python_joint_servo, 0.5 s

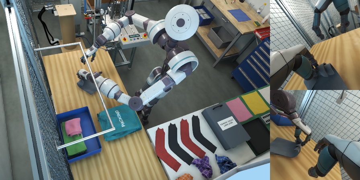R joints 19 68 -29 114 44 -38 27, 613 -373 162, 23 7 -97, 93 28 24, 71, tips 21 13 154, 30 103 154, 5 104 155. L joints 61 12 -76 77 48 -34 9, 707 -249 88, 15 -23 -96, -54 80 -27, 3, tips 19 -43 153, 31 -67 155, 6 -67 155. Torso joints 570. Base. Camera 949 876 1669, -36 -44 -82, -90 39 19
right.servo_j([0.329, 1.195, -0.498, 1.991, 0.768, -0.659, 0.470])
right.gripper.move(0.071)
right.move_thumb(0.021, 0.013, 0.154)
right.move_index(0.030, 0.103, 0.154)
right.move_middle(0.005, 0.104, 0.155)
left.servo_j([1.067, 0.214, -1.329, 1.345, 0.846, -0.600, 0.159])
left.gripper.move(0.003)
left.move_thumb(0.019, -0.043, 0.153)
left.move_index(0.031, -0.067, 0.155)
left.move_middle(0.006, -0.067, 0.155)
torso.move(0.570)
base.move(0.000, 0.000, 0.000)

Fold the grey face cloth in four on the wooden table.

right.servo_j([0.329, 1.196, -0.497, 1.992, 0.768, -0.659, 0.471])
right.move_thumb(0.021, 0.012, 0.153)
right.move_index(0.030, 0.103, 0.155)
left.servo_j([1.054, 0.285, -1.332, 1.455, 0.806, -0.631, 0.211])
left.gripper.move(0.000)
left.move_thumb(0.023, -0.064, 0.146)
left.move_index(0.029, -0.053, 0.150)
left.move_middle(0.006, -0.060, 0.151)
